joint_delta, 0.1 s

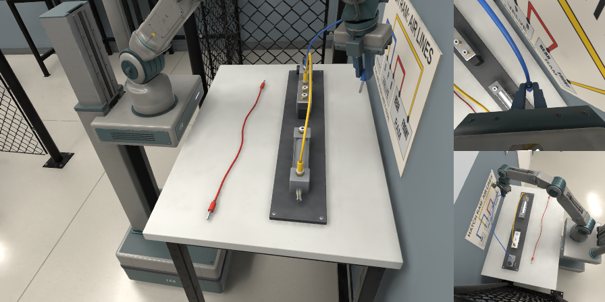R joints 19 41 8 58 7 72 -76, 712 -131 1131, 20 16 -97, 86 -51 9, 14. Torso joints 549. Base. Camera 586 -910 1542, -23 73 -64, 97 21 -11

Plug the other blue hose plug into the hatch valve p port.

R521426520617562453543487 B500500500
